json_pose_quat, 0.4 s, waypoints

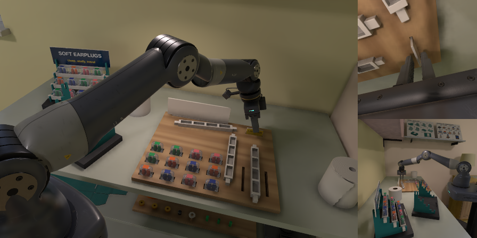R 728 -269 794, 10 -33 -94, 96 29 1, 17. Base. Camera -40 -365 1320, 72 39 -58, 50 -86 5
{"arm": {"position": [0.728, -0.269, 0.794], "rotation": [0.142, 0.586, 0.791, -0.101], "gripper": 0.017}, "base": [0.000, 0.000, 0.000]}

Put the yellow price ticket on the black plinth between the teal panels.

{"arm": {"position": [0.728, -0.268, 0.782], "gripper": 0.013}}
